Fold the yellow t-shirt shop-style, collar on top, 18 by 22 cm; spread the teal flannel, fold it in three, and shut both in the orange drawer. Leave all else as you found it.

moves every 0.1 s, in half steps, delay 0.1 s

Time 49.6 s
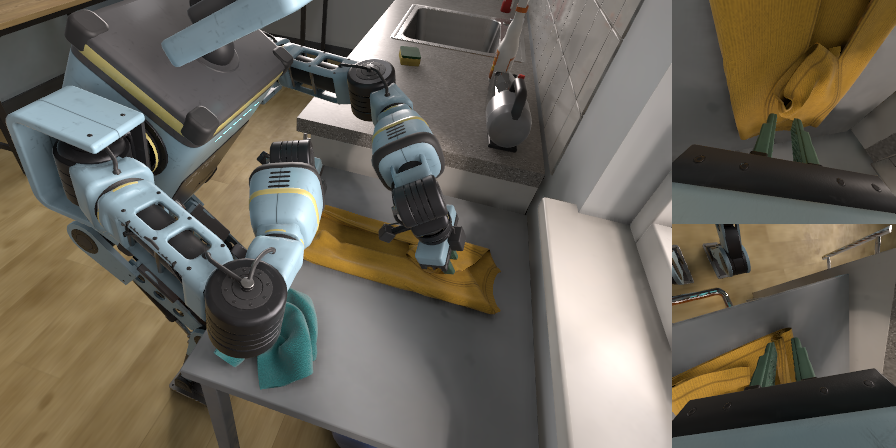C542 R496648433515586548527449582022e480606330 L567646389550585518529465589022e525589454

R504488505474500509500e537450551 L503486509485500505500
R506490513472500510500e540454560 L505488520483500506500e528496552
R509492520472500510500 L509490531481500507500
R511494526474500509500 L509494539483500506500
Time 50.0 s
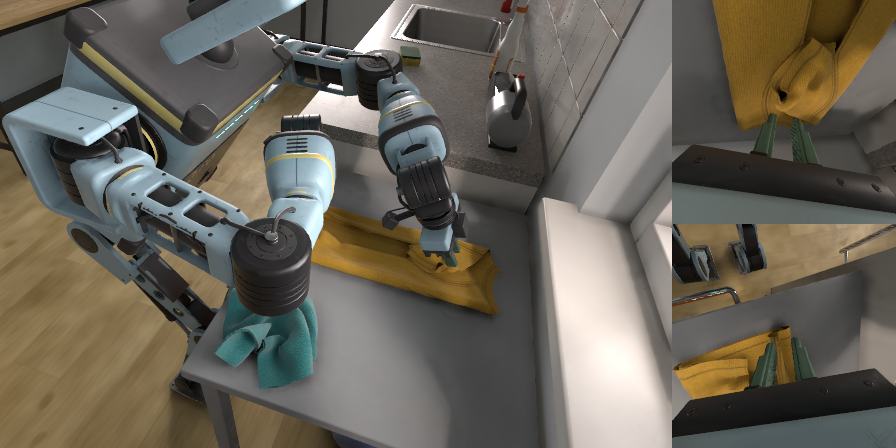C542 R497646434510594532529467590022e488596340 L568643391547588508530475592022e530587462

R511492526479500505500 L508490535485500505500
R505496515489500504500 L505496521
R501498504496500501500
hold
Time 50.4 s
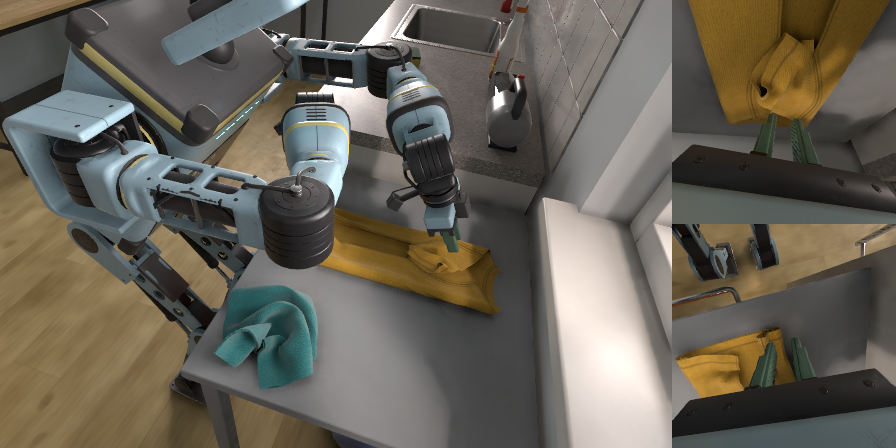C542 R499645439505598517530482594022e494591353 L570642398544590499530486594022e535586475

hold
R502510506496500501500 L503508514496500501500
R505518509492500503500 L507514525494500502500
R506520511489500504500 L510518528494500502500
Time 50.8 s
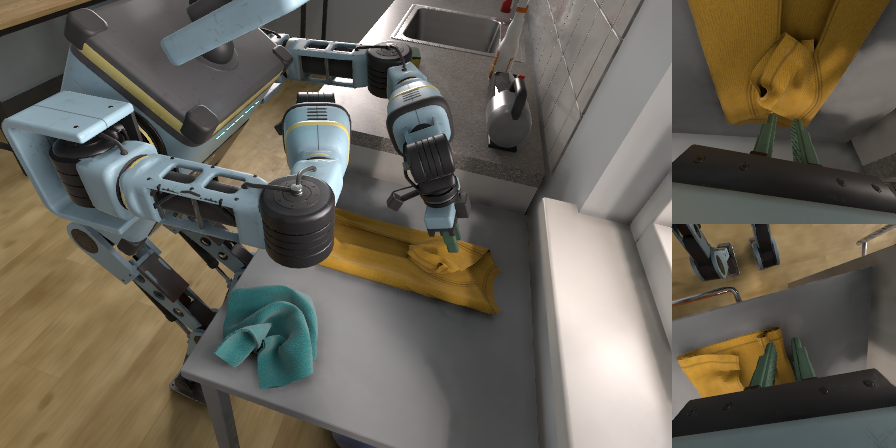C542 R499645439505599516531484594022e494591354 L570642398544590498531487594022e536587476

R505518509489500504500 L509520525492500503500
R504518505487500505500 L507520519492500503500
R503518503487500505500 L505518515492500503500
R501516502488500502500 L503518508492500503500
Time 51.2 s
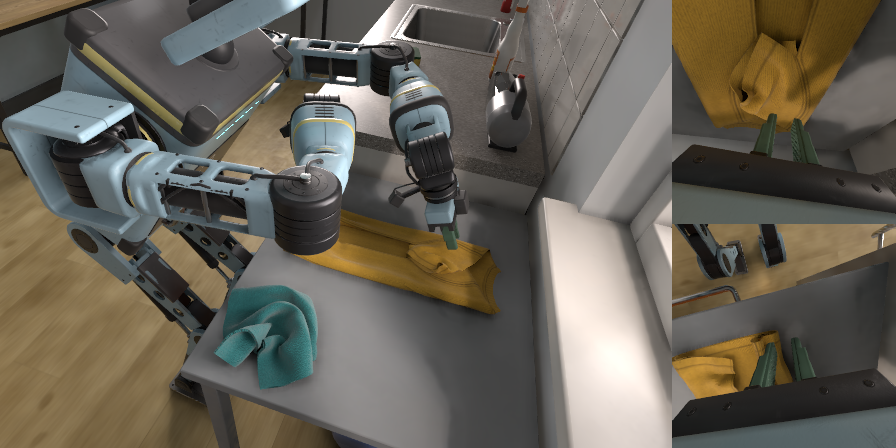C542 R500649441501600507531493595022e496591360 L572646404543590493531492595022e538589484

R500514500490500501500 L501518502494500502500
R499512496 L497516491
R498510494 L493514481
R497508491 L493512473
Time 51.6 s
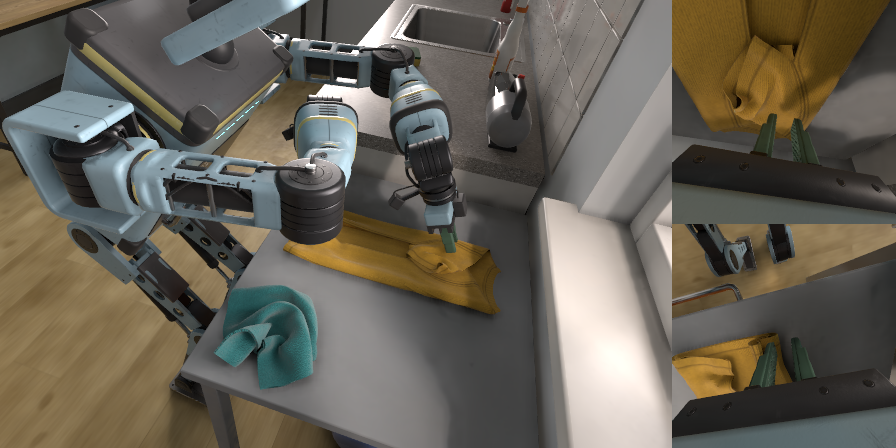C542 R500652441500600500531500595022e497592364 L572650404541591490531497595022e538592486

R496504489 L491508469
R495502485 L489504468
R493502481 L488502464
R492502477 L487500462
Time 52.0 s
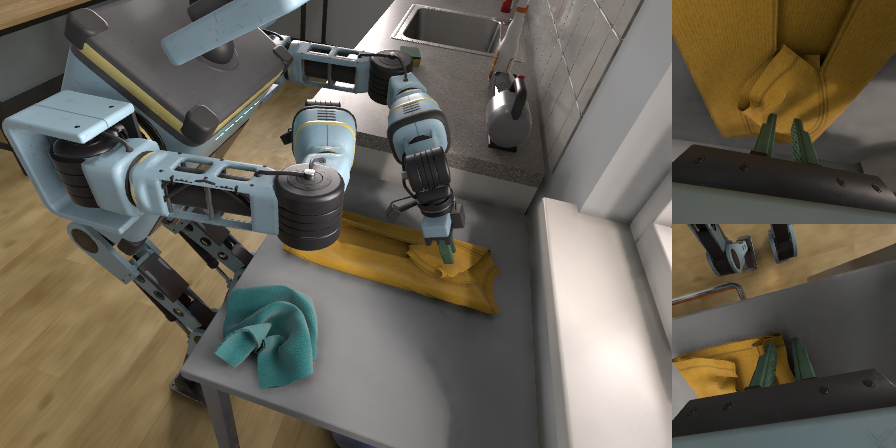C542 R499654439500600500531500595022e497592362 L570652398541591490531497595022e537593480

R493502475 L486500460
R492502477 L487500462
R492502477 L488502466
R492502477 L489502468
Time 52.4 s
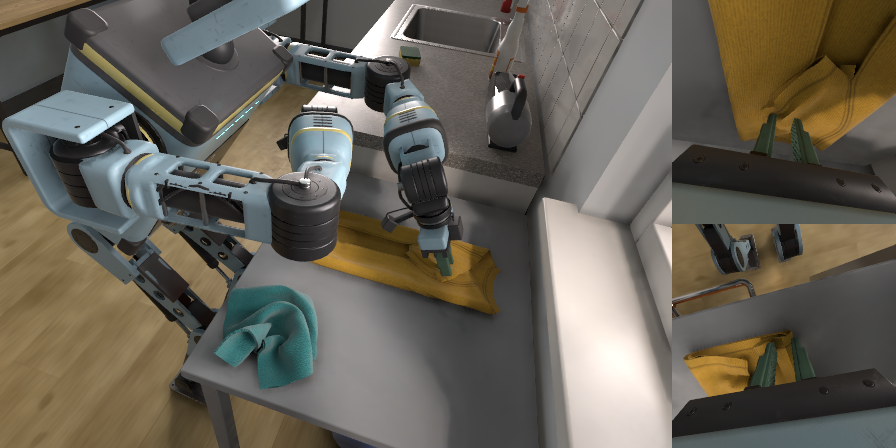C542 R498654434500600500531500595022e495593357 L568652391541591490531497595022e534594472

R491502475 L491500467
R492502477 L491500467
R493500479 L490500472
R494498483 L493500479
